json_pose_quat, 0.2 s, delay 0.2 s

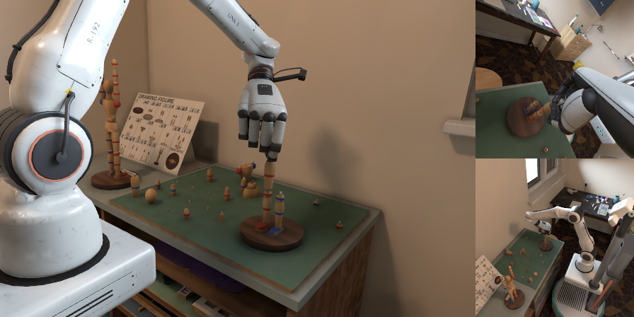R 508 -131 203, -4 -1 -100, -78 -62 4, 0, tips 25 56 155, 27 75 157, 9 64 90, -15 60 81, -31 59 73. Base. Camera -158 -517 435, 78 56 -29, 59 -81 4
{"arm": {"position": [0.508, -0.131, 0.203], "rotation": [0.015, 0.901, -0.433, -0.015], "gripper": 0.000, "thumb": [0.025, 0.056, 0.155], "index": [0.027, 0.075, 0.157], "middle": [0.009, 0.064, 0.090], "ring": [-0.015, 0.060, 0.081], "little": [-0.031, 0.059, 0.073]}, "base": [0.000, 0.000, 0.000]}

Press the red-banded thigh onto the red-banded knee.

{"arm": {"position": [0.508, -0.131, 0.209], "rotation": [0.015, 0.901, -0.433, -0.016], "thumb": [0.026, 0.063, 0.151], "index": [0.028, 0.069, 0.153], "ring": [-0.015, 0.061, 0.079], "little": [-0.030, 0.059, 0.073]}}
